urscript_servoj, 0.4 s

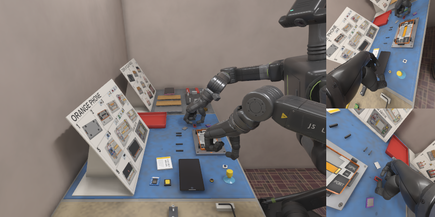R joints 85 34 -82 116 45 -82 70, 499 -59 9, 0 0 -100, 98 20 0, 7, tips 18 31 106, 18 63 108, 6 43 74, -10 40 66, -21 39 59. L joints 86 97 -66 130 98 -60 0, 379 332 106, 0 0 -100, -84 55 0, 14, tips 17 -26 106, 17 -67 108, 6 -44 74, -10 -40 66, -21 -39 59. Torso joints 181. Base. Camera 399 875 470, 25 -90 -37, -97 -25 -5
servoj([1.4837, 0.5945, -1.4328, 2.0254, 0.7778, -1.4254, 1.2273]) # right
rq_move(236) # right
set_thumb([0.018, 0.031, 0.106]) # right
set_index([0.018, 0.063, 0.108]) # right
set_middle([0.006, 0.043, 0.074]) # right
set_ring([-0.010, 0.040, 0.066]) # right
set_little([-0.021, 0.039, 0.059]) # right
servoj([1.4928, 1.6967, -1.1497, 2.2665, 1.7063, -1.0392, 0.0031]) # left
rq_move(217) # left
set_thumb([0.017, -0.026, 0.106]) # left
set_index([0.017, -0.067, 0.108]) # left
set_middle([0.006, -0.044, 0.074]) # left
set_ring([-0.010, -0.040, 0.066]) # left
set_little([-0.021, -0.039, 0.059]) # left
set_torso([0.181])
set_base([0.000, 0.000, 0.0000])

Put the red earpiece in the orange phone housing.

servoj([1.4645, 0.5936, -1.4421, 2.0207, 0.7539, -1.4132, 1.2317]) # right
set_middle([0.006, 0.043, 0.075]) # right
set_ring([-0.010, 0.040, 0.067]) # right
rq_move(216) # left
set_middle([0.006, -0.043, 0.074]) # left
set_ring([-0.010, -0.040, 0.065]) # left
set_little([-0.022, -0.039, 0.058]) # left
set_base([0.000, 0.000, 0.0002])
